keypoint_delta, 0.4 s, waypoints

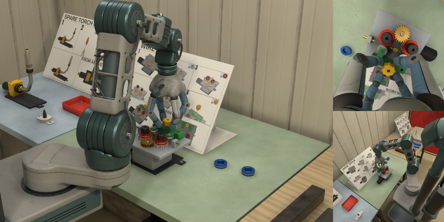R 0 673 1388, 1 100 0, -43 1 90, 43, tips 0 -31 157, 31 0 158, 0 31 158, -31 0 158. Base. Camera 1631, 0 42 91, 100 1 0

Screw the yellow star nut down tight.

R500500500534500542466500458t500499500i500500500m500500500r500500500 B500500500
